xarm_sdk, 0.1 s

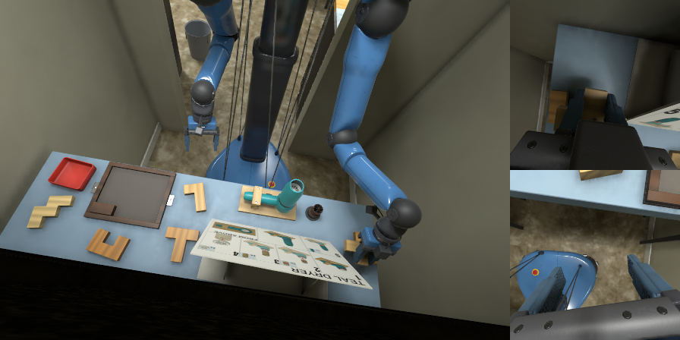R 240 -227 34, 34 -2 -94, 26 -96 12, 94. L 585 355 89, 38 -1 -92, -6 -100 -1, 33. Base. Camera 717 -63 834, -46 6 -89, -11 99 12
right.set_servo_cartesian([240.4, -226.9, 34.0, 172.9, -18.7, 17.2])
right.set_gripper_position(850)
left.set_servo_cartesian([585.2, 355.2, 89.3, -179.1, -22.4, -3.7])
left.set_gripper_position(300)
base.move(0.0, 0.0, 0.0)

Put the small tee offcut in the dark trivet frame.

right.set_servo_cartesian([240.3, -227.0, 34.0, 172.9, -18.8, 17.2])
left.set_servo_cartesian([534.8, 345.2, 100.3, -178.8, -21.7, -3.5])
left.set_gripper_position(0)
base.move(0.1, 0.0, 0.0)
